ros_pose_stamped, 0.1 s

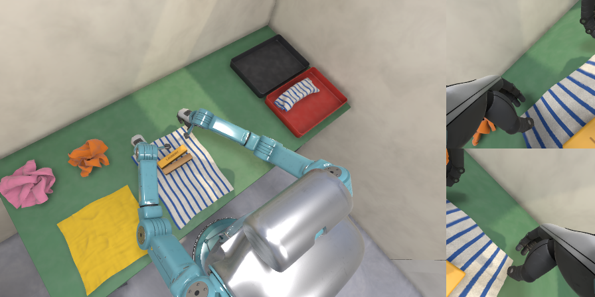R 638 -110 868, 0 0 -100, 100 1 0, 36, tips 15 21 125, 21 72 125, 4 73 125. L 640 114 867, 0 0 -100, -100 0 0, 37, tips 15 -21 124, 21 -73 125, 4 -73 125. Base. Camera 164 215 1939, 23 -34 -91, -62 -78 13
right_pose: {position: {x: 0.6379, y: -0.1100, z: 0.8683}, orientation: {x: 0.705, y: 0.709, z: 0.000, w: 0.003}}
right_gripper: {position: 0.0364}
right_thumb: {thumb_x: 0.0149, thumb_y: 0.0212, thumb_z: 0.1245}
right_index: {index_x: 0.0213, index_y: 0.0723, index_z: 0.1254}
right_middle: {middle_x: 0.0041, middle_y: 0.0729, middle_z: 0.1250}
left_pose: {position: {x: 0.6402, y: 0.1140, z: 0.8670}, orientation: {x: 0.708, y: -0.706, z: 0.001, w: 0.002}}
left_gripper: {position: 0.0368}
left_thumb: {thumb_x: 0.0150, thumb_y: -0.0212, thumb_z: 0.1243}
left_index: {index_x: 0.0215, index_y: -0.0732, index_z: 0.1253}
left_middle: {middle_x: 0.0039, middle_y: -0.0728, middle_z: 0.1252}
base: {forward: 0.0000, left: 0.0000, turn_left: 0.000}

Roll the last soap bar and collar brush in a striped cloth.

right_pose: {position: {x: 0.6381, y: -0.1114, z: 0.8679}, orientation: {x: 0.705, y: 0.709, z: 0.001, w: 0.002}}
right_gripper: {position: 0.0367}
right_thumb: {thumb_x: 0.0147, thumb_y: 0.0209, thumb_z: 0.1246}
right_index: {index_x: 0.0212, index_y: 0.0725, index_z: 0.1255}
right_middle: {middle_x: 0.0041, middle_y: 0.0734, middle_z: 0.1253}
left_pose: {position: {x: 0.6404, y: 0.1125, z: 0.8670}, orientation: {x: 0.708, y: -0.706, z: 0.000, w: 0.001}}
left_gripper: {position: 0.0367}
left_thumb: {thumb_x: 0.0151, thumb_y: -0.0209, thumb_z: 0.1244}
left_index: {index_x: 0.0214, index_y: -0.0732, index_z: 0.1253}
left_middle: {middle_x: 0.0039, middle_y: -0.0724, middle_z: 0.1252}
base: {forward: 0.0003, left: 0.0205, turn_left: 0.002}
